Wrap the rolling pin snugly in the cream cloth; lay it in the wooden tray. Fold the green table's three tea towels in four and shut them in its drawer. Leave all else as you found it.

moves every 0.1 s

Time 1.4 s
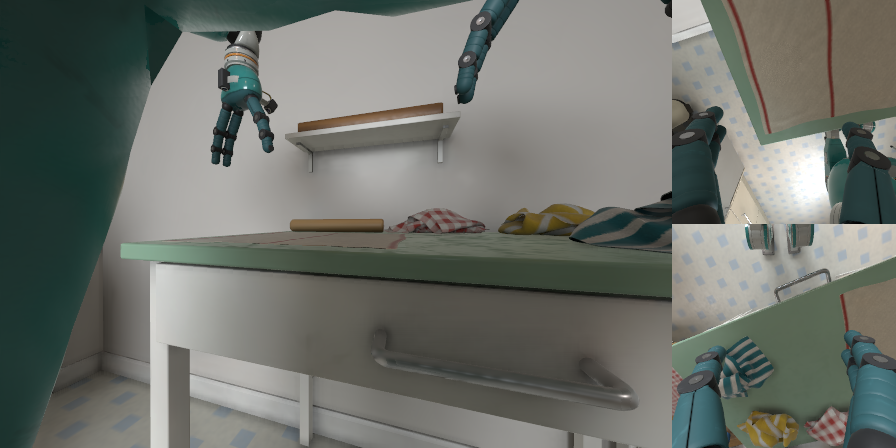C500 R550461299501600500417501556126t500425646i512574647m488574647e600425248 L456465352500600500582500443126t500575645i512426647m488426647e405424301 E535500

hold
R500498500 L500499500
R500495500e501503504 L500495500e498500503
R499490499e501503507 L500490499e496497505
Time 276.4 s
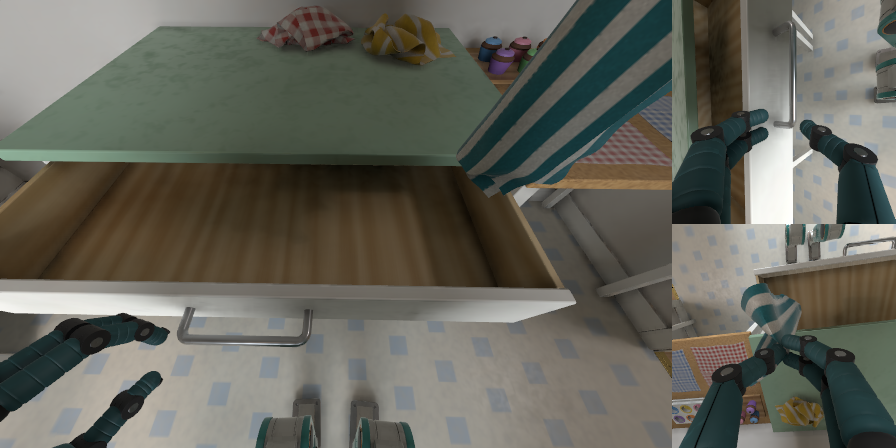C556 R546485302503600500400503506000t500494644i512506645m488505646e608418264 L452562251533574558495563423035t500526646i512475646m488475646e453515145 E501556

hold
hold
hold
hold
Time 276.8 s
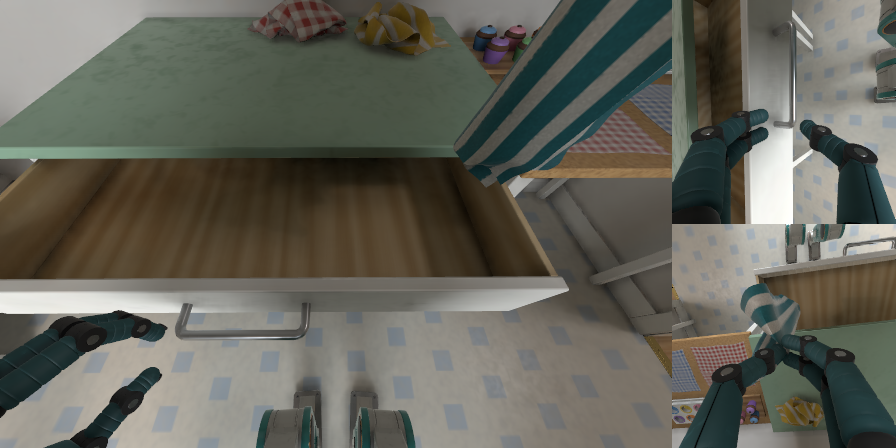C557 R545485302503600500400503505000t500494644i512506645m488505646e608418265 L452562251532574559496563423035t500526646i512475646m488475646e454515145 E500557

hold
hold
hold
hold
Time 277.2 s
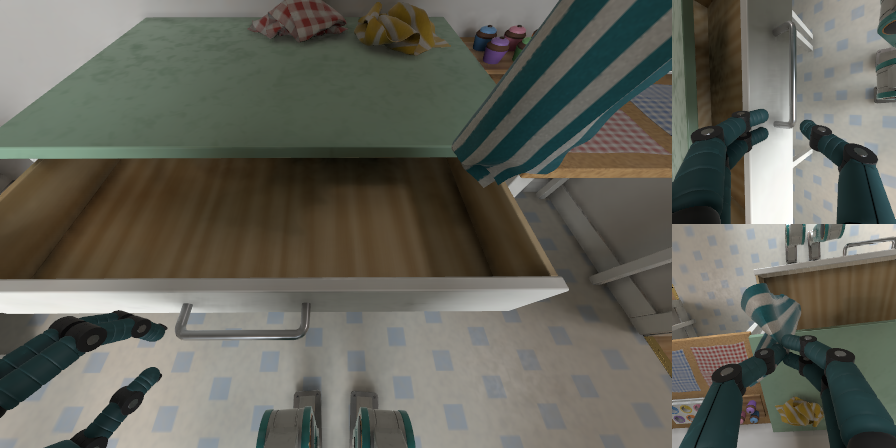C557 R545485302503600500400503505000t500494644i512506645m488505646e608418265 L452562251532574559496563423035t500526646i512475646m488475646e454515145 E500557

hold
hold
L488499499
L475498498e479502499
L471498499e476503500
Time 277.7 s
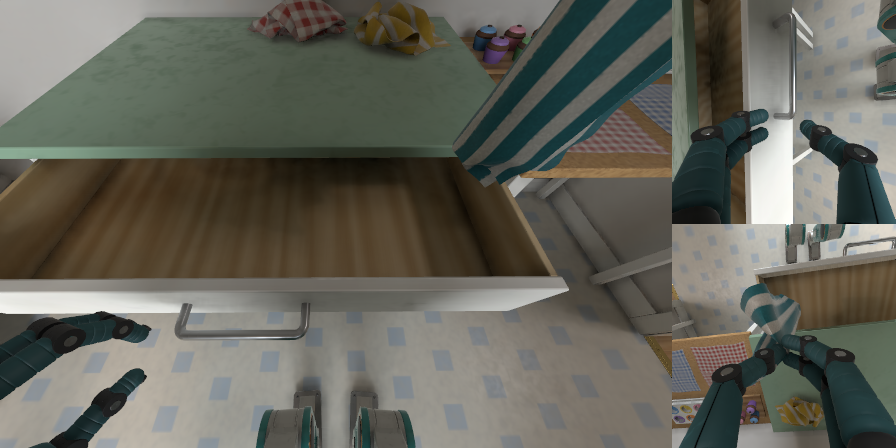C557 R545484303503600500400503505000t500494644i512506645m488505646e608418265 L446561250532574559496563423035t500526646i512475646m488475646e449515145 E500557

L471498499e476502500
L472498499e476501501
L471499498e477500501
L471498499e478500502
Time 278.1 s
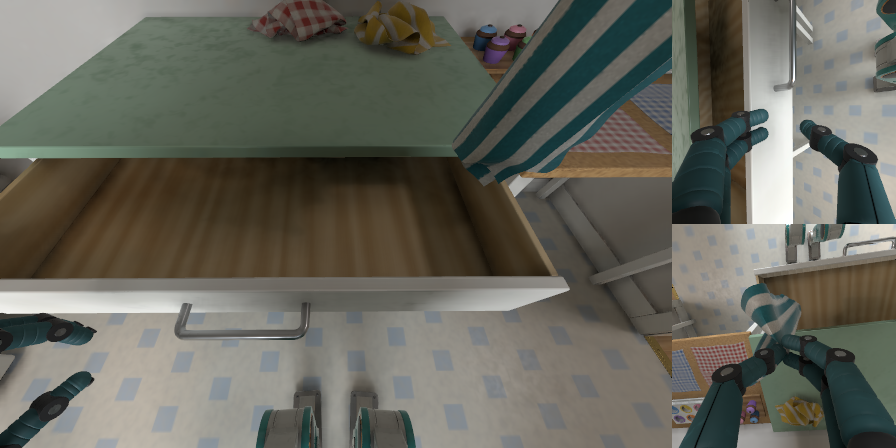C557 R545484302503600500400503505000t500494644i512506645m488505646e608418265 L435560250532574559496563423035t500526646i512475646m488475646e439516145 E500557

L472498499
L472498499
L472497500
L476491506497501501500
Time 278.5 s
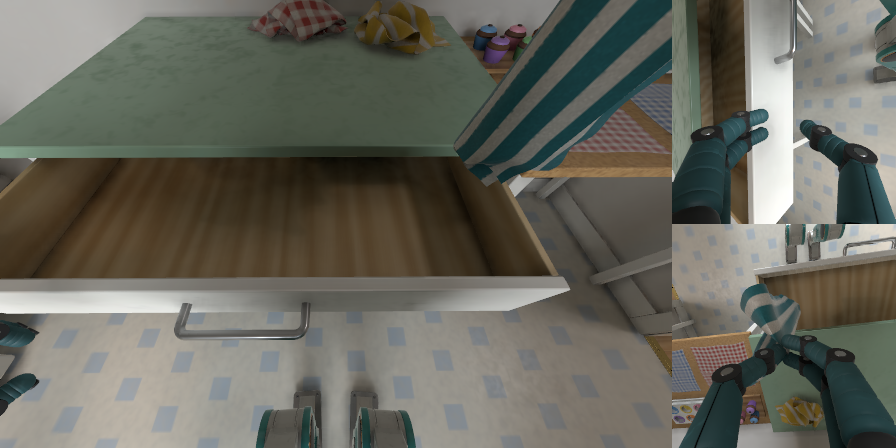C557 R545484302503600500400503505000t500494644i512506645m488505646e608418265 L421559249532574559496563423035t500526646i512475646m488475646e429515145 E500557

L481485511495502503500
L483482515494502504500
L483481515493501504500
L483481515494501504500
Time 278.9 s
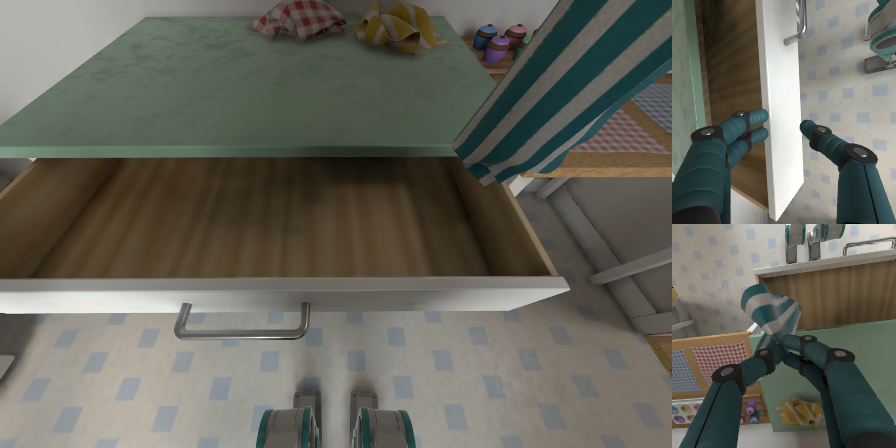C557 R545484302503600500400503505000t500494644i512506645m488505646e608418265 L413551255530581551491556418035t500526646i512475646m488475646e413517153 E500557

L483481515494502504500
L483482515494502504500e465499531
L485482515494503505500e467498531
L493480516495507506500e467496534
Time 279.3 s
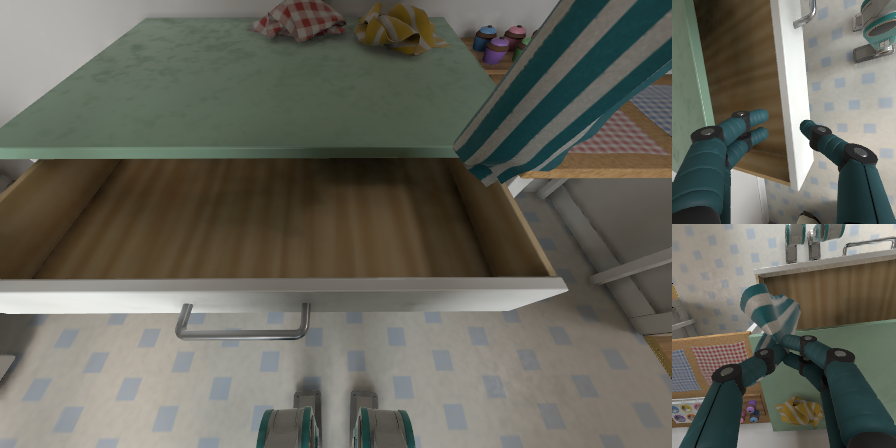C557 R545484302503600501400503505000t500494644i512506645m488505646e608418265 L406544261526587543484547413035t500526646i512475646m488475646e397517166 E500557

L502480517495511507500
L505478519497513507500
L506478518497513507500
L506479517497513508500e468478541
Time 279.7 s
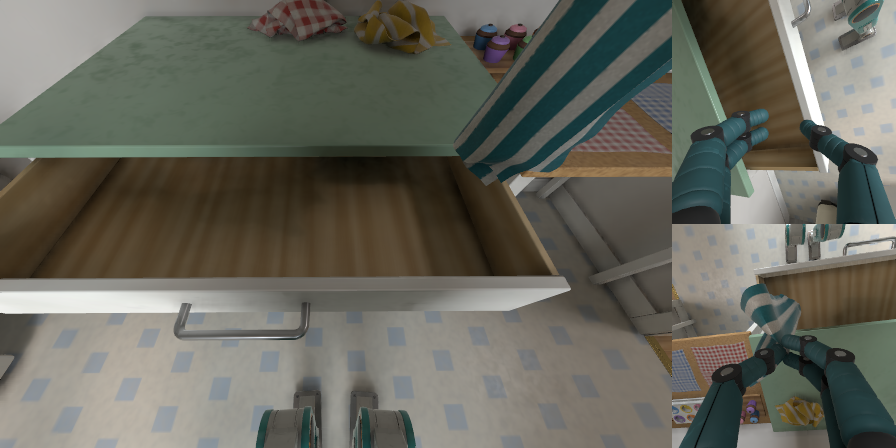C557 R545484302503600501400503505000t500494644i512506645m488505646e608418266 L407534268523592532464539415035t500526646i512475646m488475646e383513183 E500557

L506479518497514508500e465467540
L506479518496514508500e467462541
L506480518496513507500e473462541
L506479518497513507500e481465541
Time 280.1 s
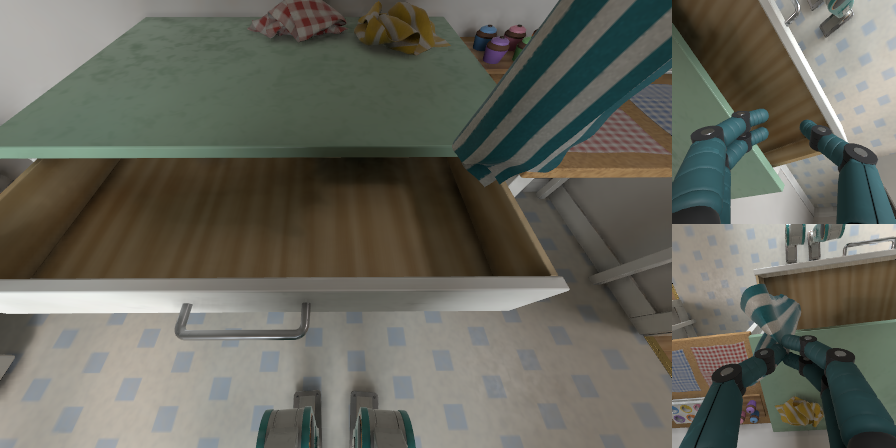C557 R545484303503600500400503505000t500494644i512506644m488505646e608418265 L410525276517596523443528423035t500526646i512475646m488475646e369497201 E500557

L506479518497513507500e485464540
L506478517497513507500e489461539
L506481515497513507500e494468536
L503487510499508504500
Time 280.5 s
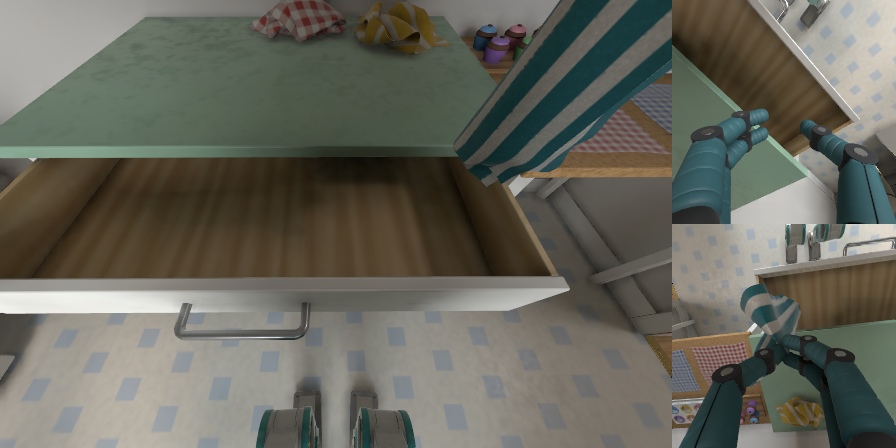C557 R545484302503600501400503505000t500494644i512506644m488505646e608418265 L412516283510598515426517435035t500526646i512475646m488475646e363482218 E500557

L501497503499502501500
L500500500
hold
hold
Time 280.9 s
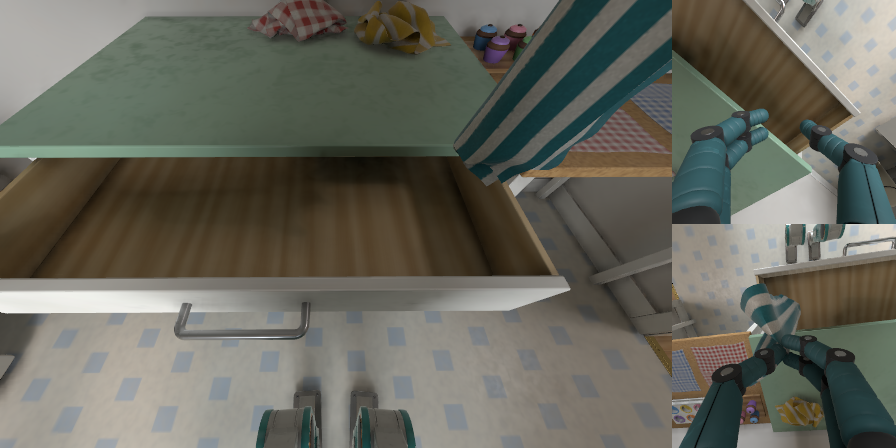C557 R545484302503600500400503505000t500494644i512506644m488505646e608418266 L412515284509599514425516436035t500526646i512475646m488475646e363480220 E500557

R501501500
R503500500 B500502500
R505500500 B501505500
R507500499 B501508500
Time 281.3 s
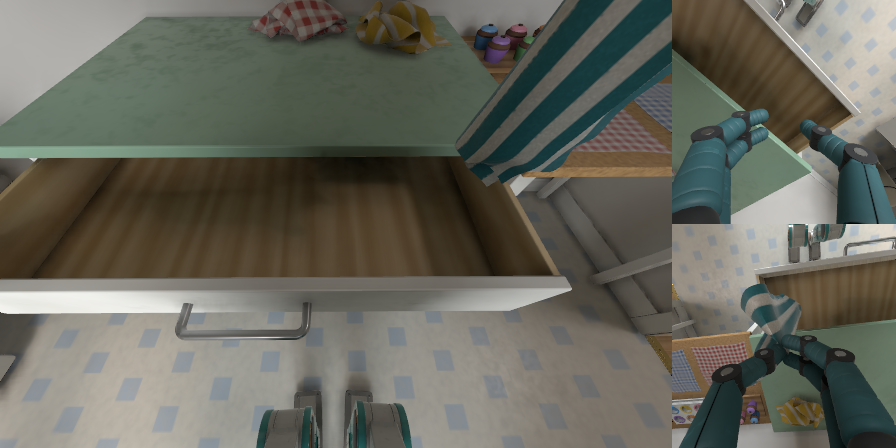C557 R546484302502600500400502505000t500494644i512506644m488505646e609418265 L412515284509599514425516436035t500526646i512475646m488475646e363481220 E500557

R508500499 B501510500
R511500499e506498492 B500511500
R513500499 B500512501
R514499498 B501513501
